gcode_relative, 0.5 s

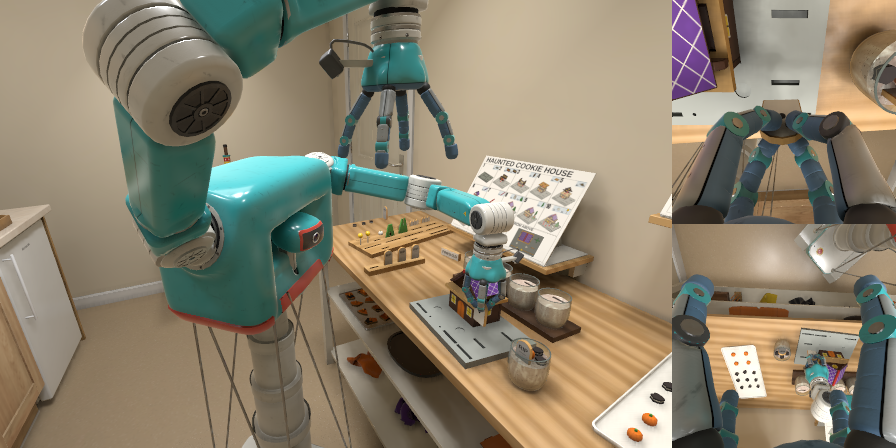R 372 -194 531, 0 0 -100, 0 100 0, 126, tips 0 -73 123, 72 0 123, 0 72 123, -72 0 123. L 518 118 128, 0 -1 -100, 99 -13 0, 10, tips 0 11 123, 12 0 123, 0 -12 123, -11 0 124. Base. Camera 469 -662 598, -35 88 -33, 93 35 -5

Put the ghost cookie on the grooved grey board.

T2 G91 G1 X0.1 Y0.2 Z-42.7 A0.0 B0.0 C0.2 S0.0
T2 M100 (index) 0.4 0.0 0.9
